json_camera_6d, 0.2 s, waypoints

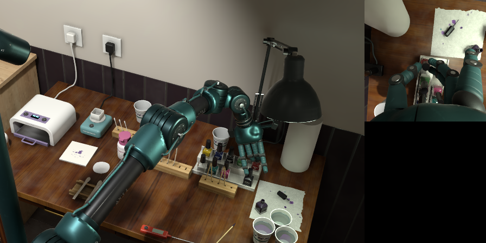R 269 118 1786, 36 77 52, -19 61 -77, 13, tips 0 -17 144, 35 87 141, 12 14 147, -12 14 146, -35 81 144. Camera 1299, 6 -78 -63
{"arm": {"position": [0.269, 0.118, 1.786], "rotation": [0.914, -0.178, -0.365, -0.188, 0.611, -0.769], "gripper": 0.013, "thumb": [0.000, -0.017, 0.144], "index": [0.035, 0.087, 0.141], "middle": [0.012, 0.014, 0.147], "ring": [-0.012, 0.014, 0.146], "little": [-0.035, 0.081, 0.144]}}

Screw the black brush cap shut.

{"arm": {"position": [0.269, 0.117, 1.782], "rotation": [0.930, -0.290, -0.225, 0.008, 0.630, -0.776], "gripper": 0.023, "thumb": [0.000, -0.022, 0.144], "index": [0.035, 0.098, 0.134], "middle": [0.012, 0.019, 0.146], "ring": [-0.012, 0.019, 0.146], "little": [-0.035, 0.099, 0.132]}}
